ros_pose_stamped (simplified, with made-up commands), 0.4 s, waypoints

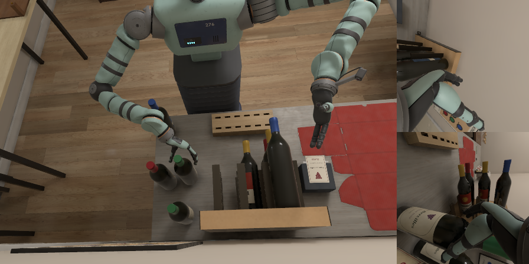R 516 -109 204, 66 -6 -74, 9 100 0, 81, tips 13 -11 103, 18 89 104, 3 89 105. L 560 287 559, 71 -46 53, -60 0 80, 81, tips 12 11 103, 18 -89 104, 3 -89 106. Base. Camera 799 60 1140, -39 -10 -91, 2 99 -12
right_pose: {position: {x: 0.5157, y: -0.1094, z: 0.2036}, orientation: {x: 0.040, y: 0.933, z: -0.016, w: 0.357}}
right_gripper: {position: 0.0806}
right_thumb: {thumb_x: 0.0131, thumb_y: -0.0109, thumb_z: 0.1031}
right_index: {index_x: 0.0181, index_y: 0.0889, index_z: 0.1043}
right_middle: {middle_x: 0.0034, middle_y: 0.0893, middle_z: 0.1052}
left_pose: {position: {x: 0.5603, y: 0.2875, z: 0.5594}, orientation: {x: 0.458, y: 0.158, z: 0.537, w: 0.690}}
left_gripper: {position: 0.0806}
left_thumb: {thumb_x: 0.0123, thumb_y: 0.0105, thumb_z: 0.1032}
left_index: {index_x: 0.0177, index_y: -0.0894, index_z: 0.1041}
left_middle: {middle_x: 0.0033, middle_y: -0.0894, middle_z: 0.1057}
base: {forward: 0.0000, left: 0.0000, turn_left: 0.000}

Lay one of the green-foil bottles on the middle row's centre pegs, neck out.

right_pose: {position: {x: 0.5369, y: -0.1113, z: 0.1713}, orientation: {x: 0.040, y: 0.933, z: -0.016, w: 0.358}}
right_gripper: {position: 0.0805}
right_thumb: {thumb_x: 0.0136, thumb_y: -0.0116, thumb_z: 0.1024}
right_index: {index_x: 0.0180, index_y: 0.0891, index_z: 0.1046}
left_pose: {position: {x: 0.5600, y: 0.2874, z: 0.5596}, orientation: {x: 0.458, y: 0.157, z: 0.537, w: 0.690}}
left_thumb: {thumb_x: 0.0125, thumb_y: 0.0101, thumb_z: 0.1033}
left_index: {index_x: 0.0172, index_y: -0.0887, index_z: 0.1042}
left_middle: {middle_x: 0.0033, middle_y: -0.0896, middle_z: 0.1057}
base: {forward: 0.0000, left: -0.0001, turn_left: 0.000}
